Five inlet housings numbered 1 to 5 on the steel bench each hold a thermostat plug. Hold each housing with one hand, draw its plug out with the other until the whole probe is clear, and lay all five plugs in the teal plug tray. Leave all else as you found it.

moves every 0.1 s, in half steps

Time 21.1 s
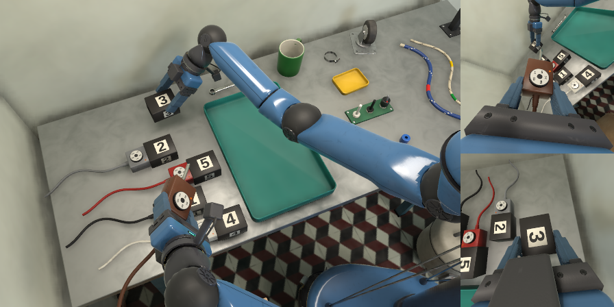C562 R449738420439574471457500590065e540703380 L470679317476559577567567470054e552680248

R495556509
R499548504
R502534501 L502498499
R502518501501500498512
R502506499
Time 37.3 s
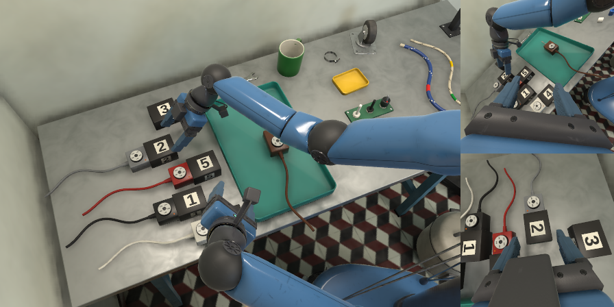C562 R455740391442578475461500592077e551687356 L499697329508566575577544454067e567665252

R496498499498502501500
hold
hold
R495510496
R487522494
R478534490
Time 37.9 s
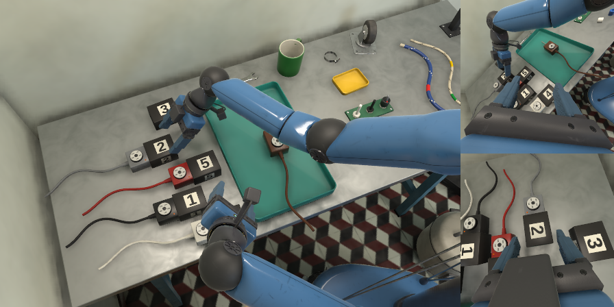C562 R453743391442578475461500592077e550685357 L499696329508566575577544454067e567665252

R473540486
R476534489
R484524491
R493512496
hold
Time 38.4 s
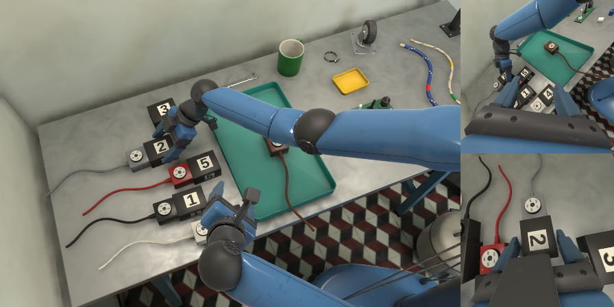C562 R447751388442578475461500592077e543679359 L499697329508566575577544454067e567665252

hold
R502498501500500500460
R500500500500500500460
R500500500500500500460
hold
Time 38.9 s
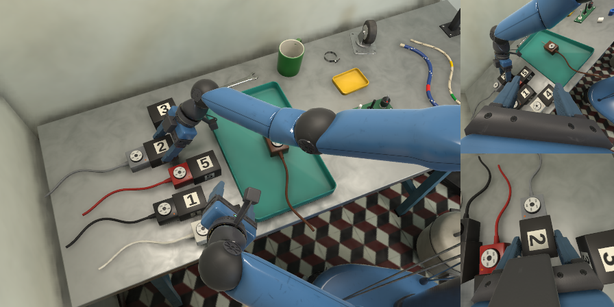C562 R448751388442578475461500592065e543679359 L499697329508566575577544454067e567665252

R501498498500500500460
R501498498500500500490
R500496500500500500490
R500486500499500502490
R500470500499500504500
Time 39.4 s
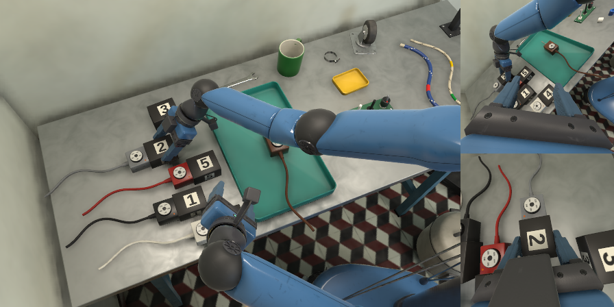C562 R447750388442578475461500592065e544680358 L499697329508566575577544454067e567665252

R500450500497500510500
R502434499494500513500
R517432490497494512500
R535438478501488513500
R557444466505482514500
